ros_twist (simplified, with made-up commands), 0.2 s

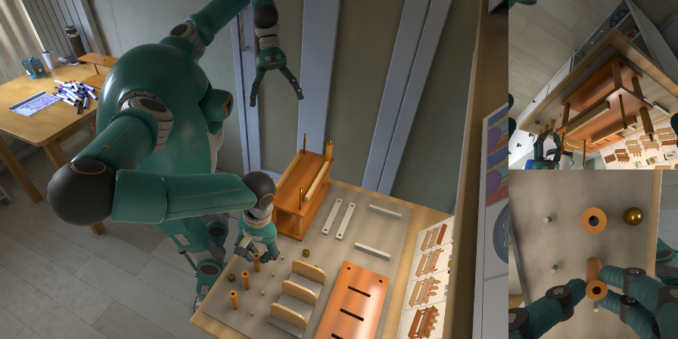R 278 -407 68, -4 3 -100, -90 44 5, 9, tips 0 -14 146, 12 14 147, -12 11 147. L 328 34 250, 12 -48 -87, 98 20 3, 126, tips 0 75 145, 12 -74 147, -12 -74 147. Base. Camera 323 -867 753, -6 75 -66, 100 4 -5

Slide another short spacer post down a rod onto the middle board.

right_twist: {linear: {x: 0.000, y: 0.000, z: 0.000}, angular: {x: 0.00, y: 0.00, z: 0.00}}
right_gripper: {position: 0.000}
right_thumb: {thumb_x: 0.000, thumb_y: 0.055, thumb_z: -0.028}
right_index: {index_x: 0.000, index_y: -0.047, index_z: -0.019}
right_middle: {middle_x: 0.000, middle_y: -0.040, middle_z: -0.018}
left_twist: {linear: {x: 0.000, y: 0.000, z: 0.000}, angular: {x: 0.00, y: 0.00, z: 0.00}}
left_gripper: {position: 0.126}
left_thumb: {thumb_x: 0.000, thumb_y: 0.000, thumb_z: 0.000}
left_index: {index_x: 0.000, index_y: 0.000, index_z: 0.000}
left_middle: {middle_x: 0.000, middle_y: 0.000, middle_z: 0.000}
cmd_vel: {linear: {x: 0.000, y: 0.000}, angular: {z: 0.00}}
